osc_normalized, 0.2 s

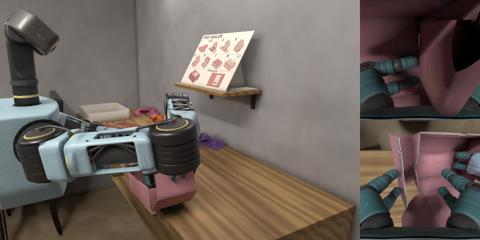R 435 -95 158, 0 17 -99, 0 99 17, 71, tips 19 -43 129, 19 44 129, -19 43 129, -19 -44 129. L 436 110 -9, 0 0 -100, 2 100 0, 9, tips 19 15 108, 19 -10 103, -19 -10 104, -19 16 107. Base. Camera 42 -861 528, 47 85 -24, 87 -49 0

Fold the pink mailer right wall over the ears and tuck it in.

[0.004, -0.239, 0.049, 0.294, -0.004, 0.000, -0.25, 0.000, 0.000, 0.000, 0.000, 0.000, 0.000, 0.000, 0.000, 0.000, 0.000, 0.000, 0.000, 0.000, 0.000, 0.000, 0.000, 0.000, 0.000, 0.81, 0.000, 0.000, 0.000, 0.000, -0.007, 0.007, 0.000, 0.000, 0.000, 0.000, 0.006, 0.008, 0.000, 0.000, 0.000]
